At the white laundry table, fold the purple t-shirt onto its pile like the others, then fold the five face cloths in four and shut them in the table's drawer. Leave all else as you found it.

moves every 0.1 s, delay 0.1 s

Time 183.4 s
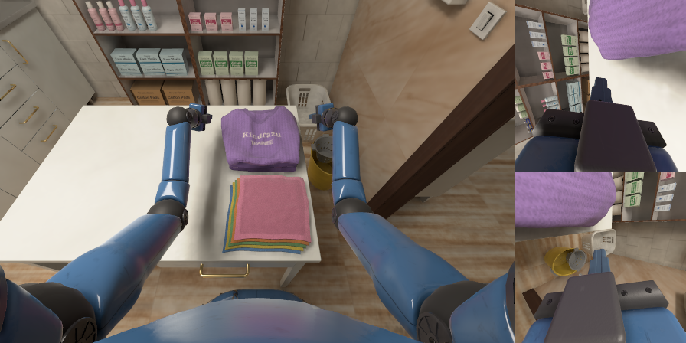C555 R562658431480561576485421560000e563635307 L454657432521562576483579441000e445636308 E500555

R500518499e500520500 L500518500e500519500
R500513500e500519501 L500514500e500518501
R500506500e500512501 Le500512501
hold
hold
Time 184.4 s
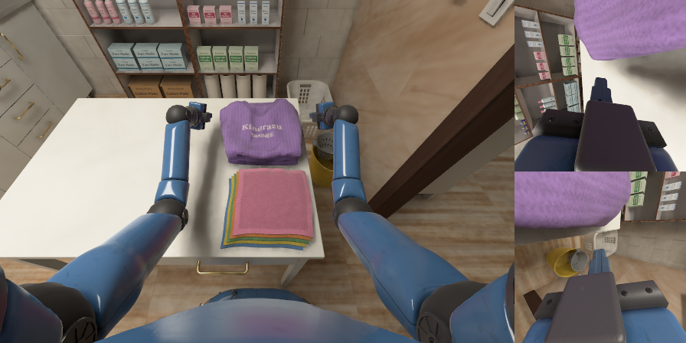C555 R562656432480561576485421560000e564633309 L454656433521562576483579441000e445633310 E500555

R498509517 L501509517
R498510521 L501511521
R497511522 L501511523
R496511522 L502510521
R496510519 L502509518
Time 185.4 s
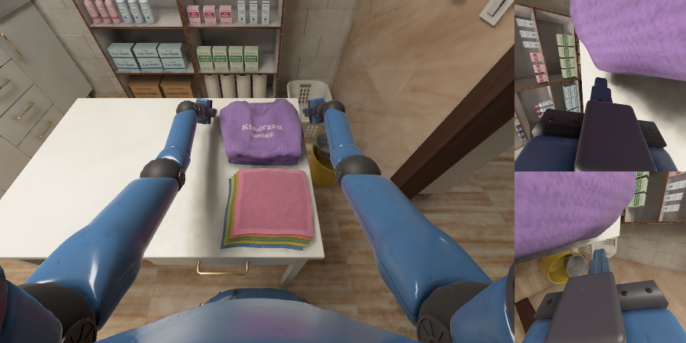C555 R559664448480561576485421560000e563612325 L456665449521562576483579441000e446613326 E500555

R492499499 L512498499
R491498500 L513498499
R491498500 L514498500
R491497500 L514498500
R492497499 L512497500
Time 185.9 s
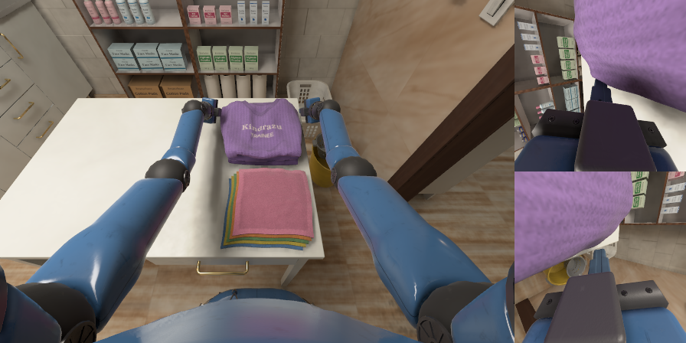C555 R554664448480562576485421560000e560613325 L463664449521562576483579441000e450614326 E500555

R493495499 L509496499
R494494500 L508494499
R494493500 L508493500
R494493500 L508493500
R495494500 L507494500
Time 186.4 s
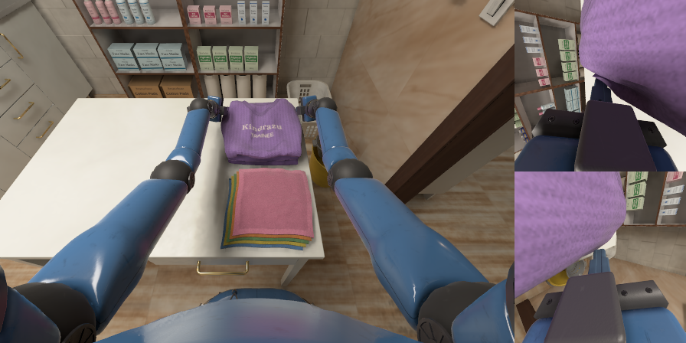C555 R550661448480562576485421560000e558615324 L468661449521562576483579441000e452615325 E500555

R494495499 L507495499
R493496499 L509496500
R492497500 L510498500
R490498500 L510498500
R488498500 L511498500
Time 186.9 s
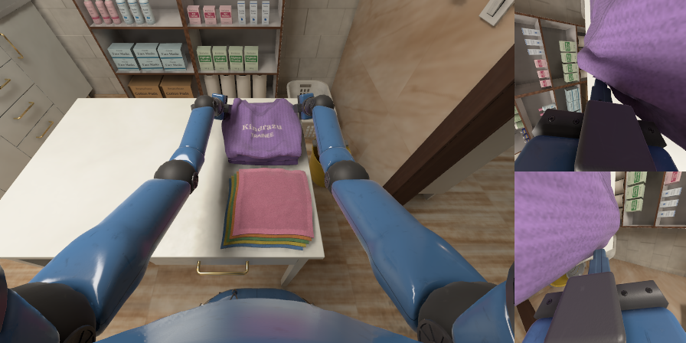C555 R547659448481562576485421560000e556615324 L473659449521562576483579441000e454614325 E500555

R488499500 L511497500
R489498500 L511498499
R489498499 L510498499
R490499499 L508499500
R493500500 L506499500
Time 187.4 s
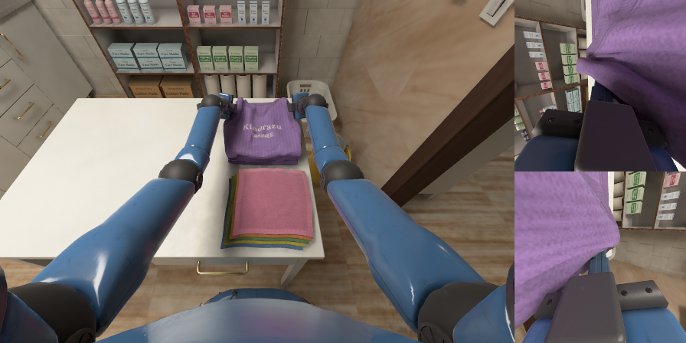C555 R540658448480562576485421560000e553615324 L479658449521562576483579441000e457614325 E500555

R496499500 L504499500
hold
hold
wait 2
R502500500 L498500500
R504499500 L496500500
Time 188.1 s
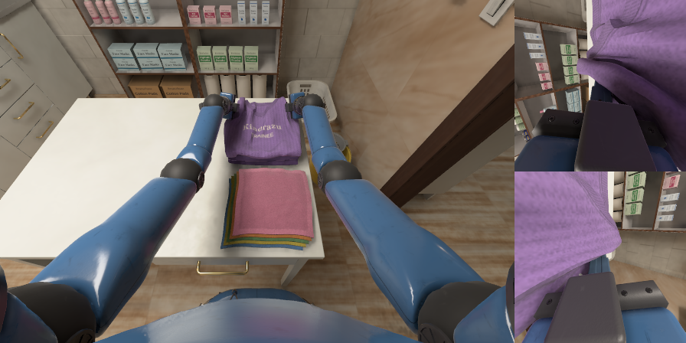C555 R539658448480562576485421560000e553615324 L480658449521562576483579441000e458613326 E500555

R507499500 L493499499
R510499499 L490499499
R513498499 L487498499
R514498499 L486498499
R515498499 L485498499
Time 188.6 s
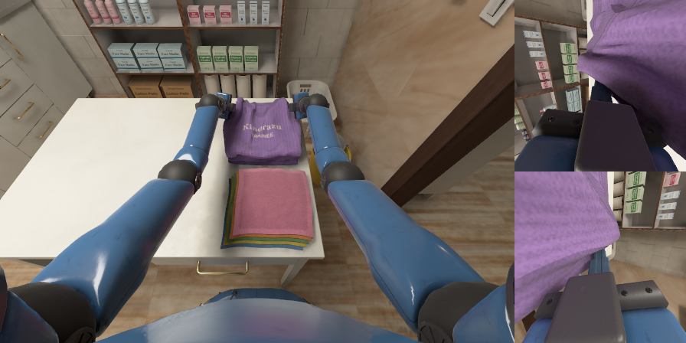C555 R544657448480561576485421560000e556616323 L475658449521562576483579441000e455615325 E500555

R516498499 L484498500
R515497500 L484498499
R514497499 L486497498
R514496498 L486496498
R515495497 L485495498
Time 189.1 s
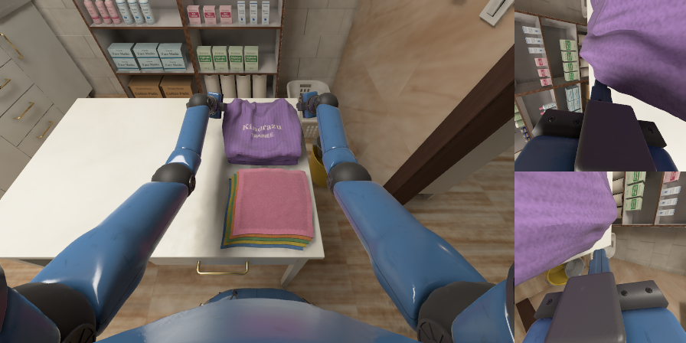C555 R552656448480561576485421560000e560617323 L467657448521562576483579441000e451617324 E500555

R516494496 L484494496
R516493495 L484493495
R515493495 L484493495
R514494495 L487493495
R510495496 L490495496
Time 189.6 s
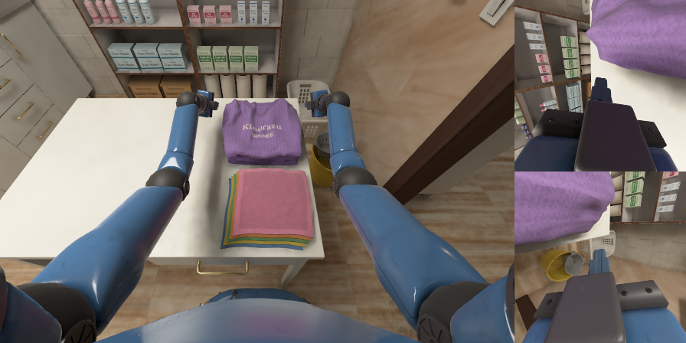C555 R561653445480561576485421560000e564619321 L458653446521562576483579441000e446620322 E500555

R506496498 L493497497
R503498499
hold
L500499500
hold
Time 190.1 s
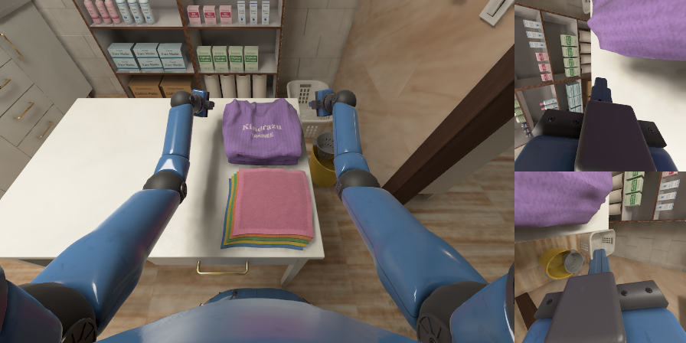C555 R563652444480561576485421560000e565620320 L456652445521562576483579441000e446621321 E500555

R500500499 L500499499500501500500
R500501496500499500500 L500501496
R500503493499498500500 L500503493499502500500
R500506488499496499500 L501506487499504500500
R499507483499495499500 L501507483499505500500
R498510478498494500500 L501510479498506500500
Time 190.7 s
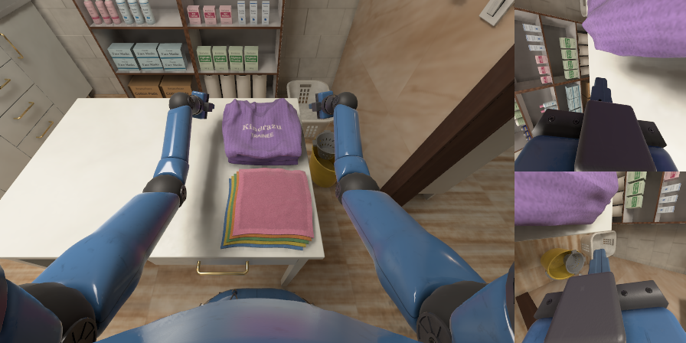C555 R563654440478563575482422560000e565624316 L456654441524563574480578441000e445626317 E500555

R498510476498493500500 L502510476498507501500
R498511475498493499500 L502511475498507501500
R498511476498493499500 L503511476498507501500
R498510478498493499500 L503511478498507501500
R497508481498494499500 L503509481498506500500
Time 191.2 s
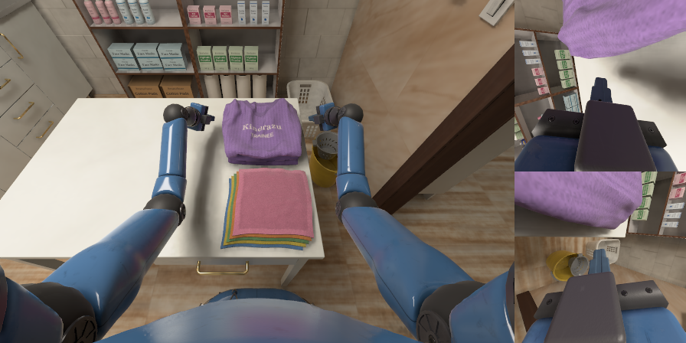C555 R562660427469566569473425560000e566633308 L457660429532566568472575441000e443634309 E500555

R497506486499496500500 L502506486499504500500
R497504491499497500500 L503504491499503500500
R496502495 L504502496
R494500499 L506501499
R492500500 L508500500
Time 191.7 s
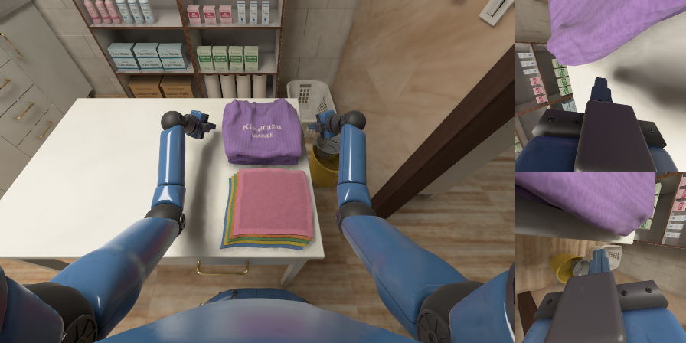C555 R560663422466567566469426560000e566636305 L458663423536567565468574441000e443637306 E500555

R491499500 L510499500
R490498500 L511498499
R490499500 L511498499
R491499500 L510499500
R491499500 L510499500
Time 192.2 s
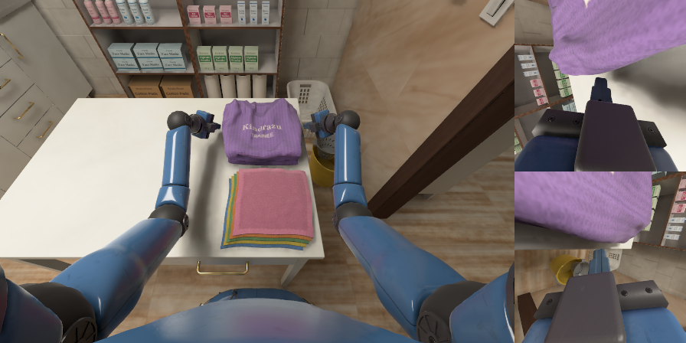C555 R555662422466567566469426560000e563636305 L464662423536567565468574441000e446637306 E500555

R492498500 L509497500
R494497499 L508496500
R494495499 L508495500
R494494500 L508495500
R493495500 L507495500
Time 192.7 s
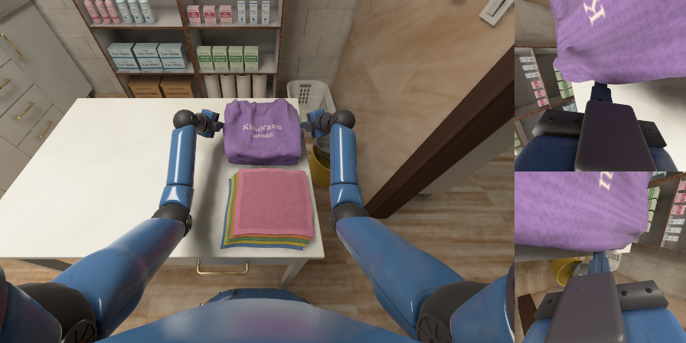C555 R551661422466567566469426560000e562636305 L469661423536567565468574441000e448637306 E500555

R493496500 L507496500
R492497500 L509497500
R491497500 L510497499
R489497499 L510497499
R488497499 L511498500
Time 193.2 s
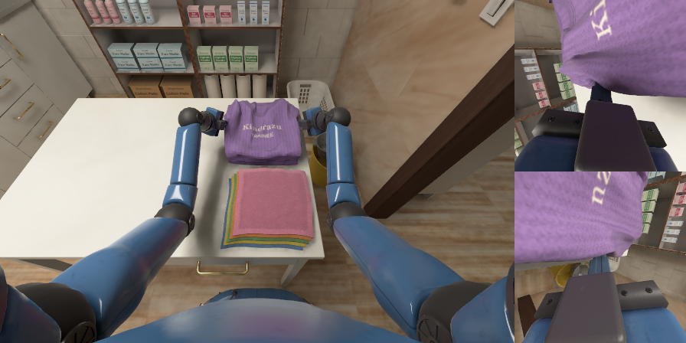C555 R546659422466567566469426560000e560636305 L473659423536567565468574441000e450637306 E500555

R487498500 L512498500
R487498500 L511498500
R487498500 L511498500
R488499500 L511498500
R489499500 L510499499
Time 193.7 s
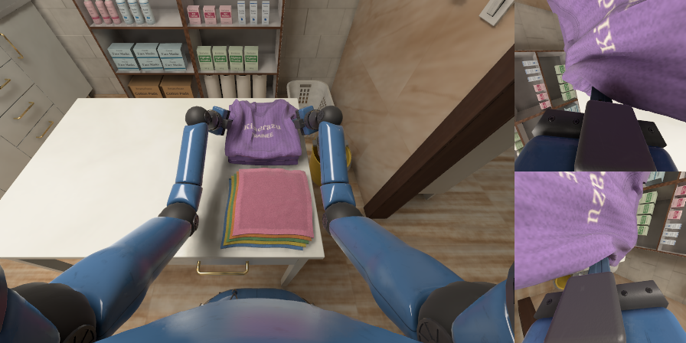C555 R539658422466567566469426560000e557636306 L480658423536567565468574441000e453636307 E500555

R491499499 L508499500
R493499500 L506500500
R495500500 L504499500
R497499500 L502499500
L501499500
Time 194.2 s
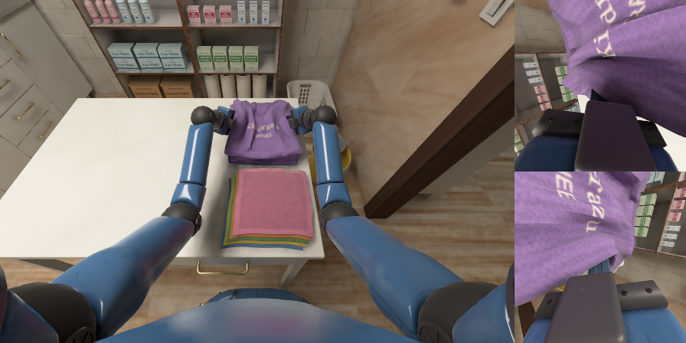C555 R535658422466567566469426560000e555636306 L483658423536567565468574441000e454636307 E500555

R499500500 L501500500
hold
R501500500 L499499500
R504499500 L496499500
R507499499 L493499500
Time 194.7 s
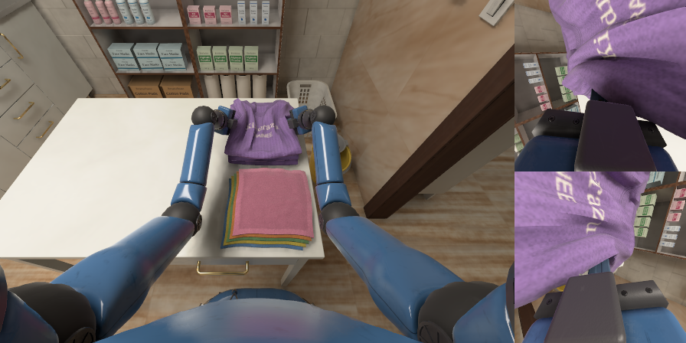C555 R535658422466567566469426560000e556636306 L483658423536567565468574441000e454636307 E500555

R509499499 L491499499
R512499500 L489499499
R514498500 L486499499
R515498499 L484499499
R516498499 L484499499
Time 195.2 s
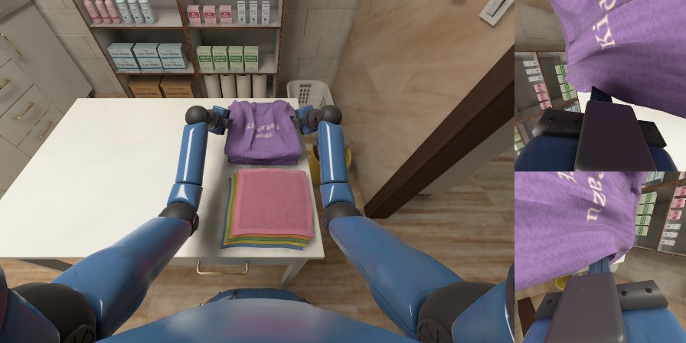C555 R541657422466567566469426560000e558636306 L477657423536567565468574441000e451636307 E500555

R516498499 L484498500
R517498500 L484498500
R516498500 L484498499
R515498499 L484497499
R515496498 L485496498
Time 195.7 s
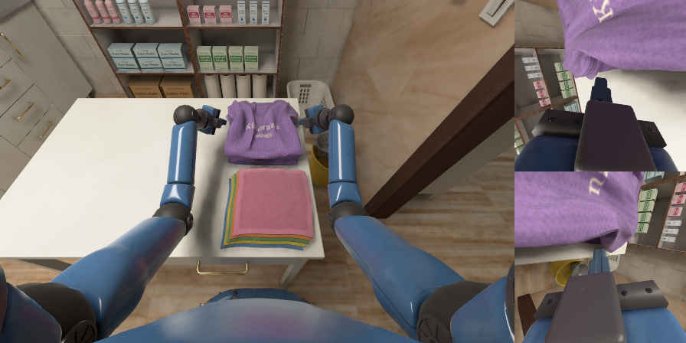C555 R550656422466567566469426560000e562636306 L468657422536567565468574441000e447636307 E500555

R516494497 L484494497
R518491496 L483492496
R518490495 L482490495
R517490495 L483490495
R515491495 L485491495
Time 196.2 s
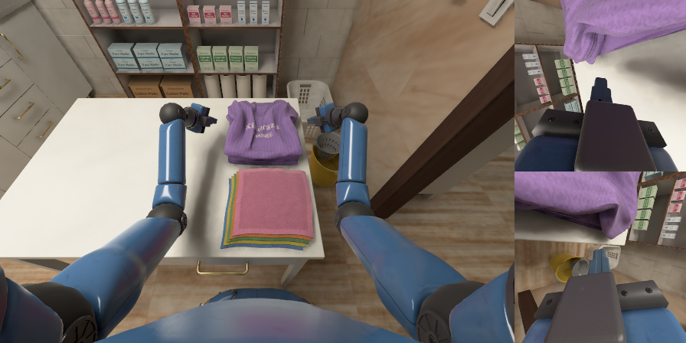C555 R560652419466567566469426560000e566636305 L459652421536567565468574441000e443637306 E500555

R511492497 L488492496
R507495498 L492495497
R503497499
R501499499
hold
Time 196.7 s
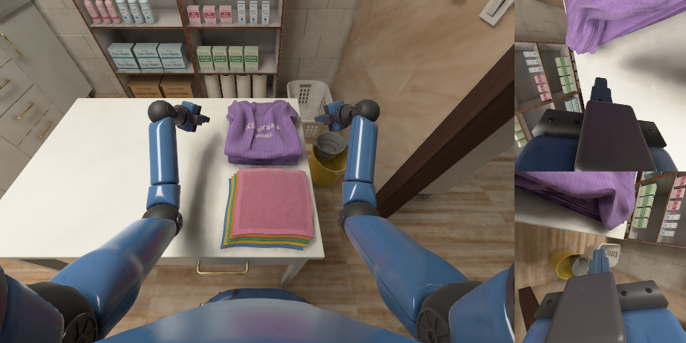C555 R564650418466567566469426560000e568635305 L454650419536567565468574441000e441637306 E500555

L500499500
R500500500500500500510
R500500501501500500506 L500500501501500500500
R500501502502500501508 L501501503502500500510
R500502504503500502500 L501502505503500499508
R500503506504500502504 L501503508504500498513
